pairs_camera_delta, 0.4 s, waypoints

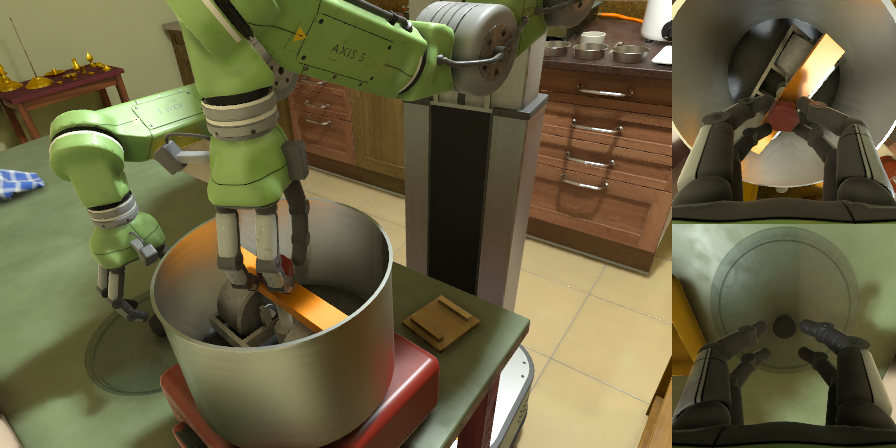R -283 115 709, 10 83 55, -69 45 -56, 34, tips 18 -25 147, 18 25 146, -18 25 146, -18 -25 146. L -62 43 470, 10 83 54, 22 -55 81, 26, tips 18 21 146, 18 -21 146, -18 -22 146, -18 21 147. Base. Camera 535, -10 -83 -54

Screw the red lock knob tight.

R: position x=+0 y=+0 z=+0 grip=+1 thumb thumb_x=+0 thumb_y=+0 thumb_z=+0 index index_x=+0 index_y=+0 index_z=+0 middle middle_x=+0 middle_y=+0 middle_z=+0 ring ring_x=+0 ring_y=+0 ring_z=+0 | L: position x=+0 y=-1 z=-1 rotation rx=-1.9 ry=-16.1 rz=-10.5 grip=-23 thumb thumb_x=+0 thumb_y=-7 thumb_z=-1 index index_x=+0 index_y=+7 index_z=-1 middle middle_x=+0 middle_y=+7 middle_z=+0 ring ring_x=+0 ring_y=-7 ring_z=-1 | base forward=+0 left=+0 turn_left=+0.0
